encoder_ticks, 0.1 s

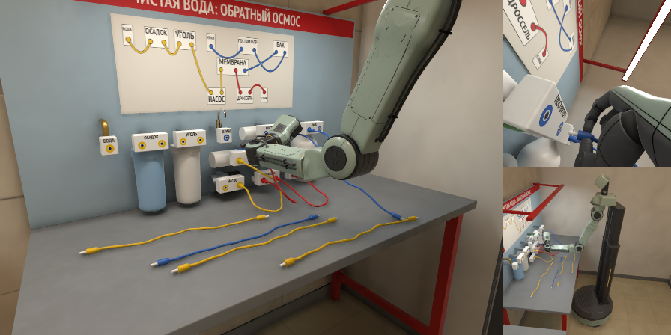R joints 13 16 73 -105 -76 107, 595 -363 244, 17 -91 -37, -15 -39 91, 1, tips 23 40 129, 28 67 130, 8 54 76, -13 51 67. Torso joints 724. Base. Camera -41 609 396, 64 -73 -24, -76 -65 -1
2191,2228,2880,848,1188,3266,1,23,40,129,28,67,130,8,54,76,-13,51,67,724,0,0,2048

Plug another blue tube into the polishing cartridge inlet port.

2193,2249,2852,848,1188,3273,0,25,54,122,27,55,123,8,53,76,-13,51,68,724,0,0,2048
